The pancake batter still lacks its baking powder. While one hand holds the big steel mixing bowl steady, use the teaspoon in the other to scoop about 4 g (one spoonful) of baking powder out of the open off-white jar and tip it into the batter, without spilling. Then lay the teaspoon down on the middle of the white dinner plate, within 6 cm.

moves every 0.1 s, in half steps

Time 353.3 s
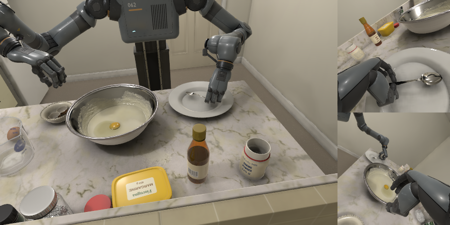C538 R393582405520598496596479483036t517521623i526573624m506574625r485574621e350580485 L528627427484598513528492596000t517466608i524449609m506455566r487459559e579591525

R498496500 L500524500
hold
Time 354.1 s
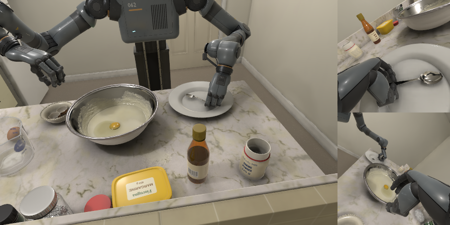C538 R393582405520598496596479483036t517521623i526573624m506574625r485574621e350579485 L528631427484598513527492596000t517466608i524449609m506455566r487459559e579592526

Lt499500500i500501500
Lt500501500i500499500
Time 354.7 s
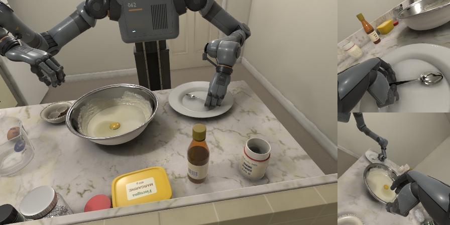C538 R393582405520598496596479483036t517521623i526573624m506574625r485574621e350579485 L528631427484598513527492596002t517469608i525444609m506455567r487459560e579592526

Lt500505500m500500506r500501506
Lt500501499m500500505
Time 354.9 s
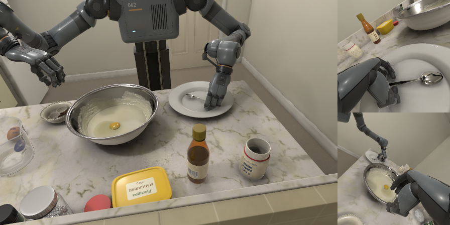C538 R393582405520598496596479483036t517521623i526573624m506574625r485574621e350579485 L528631427484598513527492596011t517474608i525436609m506456571r487460564e579592526

Lt500499499i500498500r500500503
L500494500m500500502
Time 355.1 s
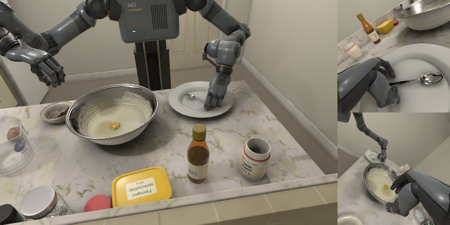C538 R393582405520598496596479483036t517521623i526573624m506574625r485574621e350579485 L528631427484598513527492596011t517473607i526435609m506456574r487460566e579592526

L500484500
L500470504
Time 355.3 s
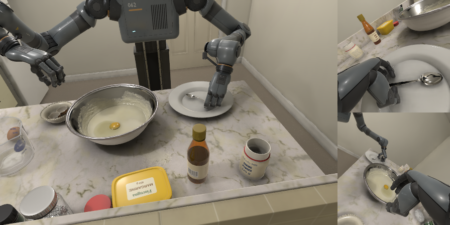C538 R393582405520598496596479483036t517521623i526573624m506574625r485574621e350579485 L528629427484598513527492596011t517473607i526434609m506456574r487460566e579591526

L498458508
L498444512
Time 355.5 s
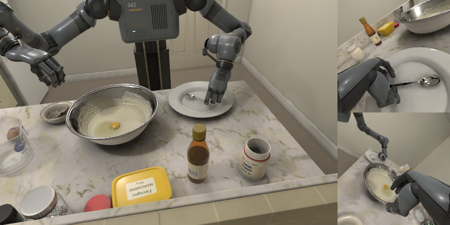C538 R393582405520598496596479483036t517521623i526573624m506574625r485574621e350579485 L528624428484598513527492596011t517473607i526434609m506456574r487460566e580590526

L498430518
L498424520
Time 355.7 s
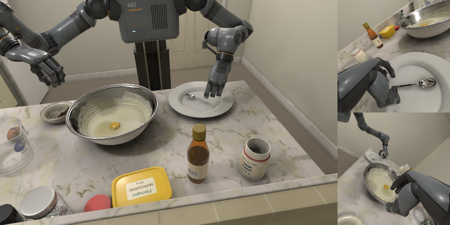C538 R393582405520598496596479483036t517521623i526573624m506574625r485574621e350579485 L528617429484598512527492596011t517473607i526434609m506456574r487460566e581588526

L498428520
L500442516
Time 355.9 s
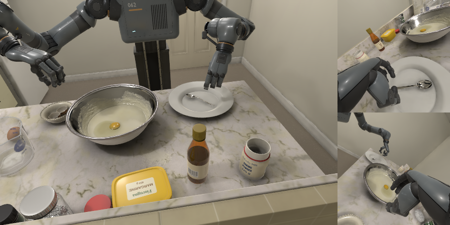C538 R393582405520598496596479483036t517521623i526573624m506574625r485574621e350579485 L528609432484598512527492596011t517473607i526434609m506456574r487460566e583585525

L500460510
L500478506
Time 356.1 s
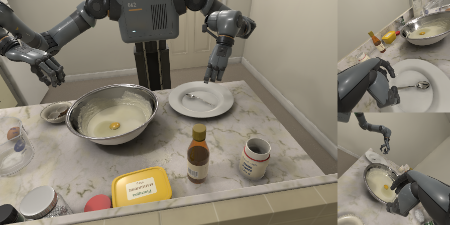C538 R393582405520598496596479483036t517521623i526573624m506574625r485574621e350579485 L528604433484598512527492596011t517473607i526434609m506456574r487460566e584584525

L500492502
hold
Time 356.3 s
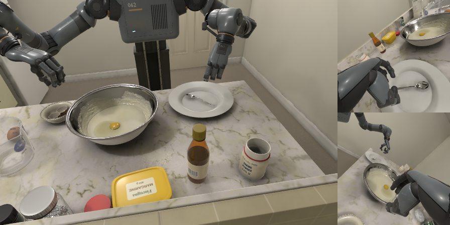C538 R393582405520598496596479483036t517521623i526573624m506574625r485574621e350579485 L528603433484598513527492596011t517473607i526434609m506456574r487460566e584583525

hold
hold
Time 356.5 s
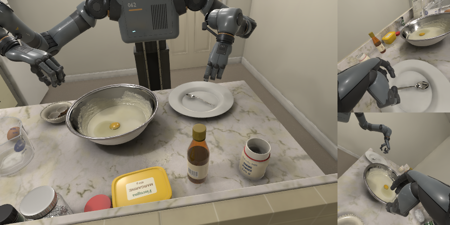C538 R393582405520598496596479483036t517521623i526573624m506574625r485574621e350579485 L528603433484598513527492596011t517473607i526434609m506456574r487460566e584583525

hold
hold
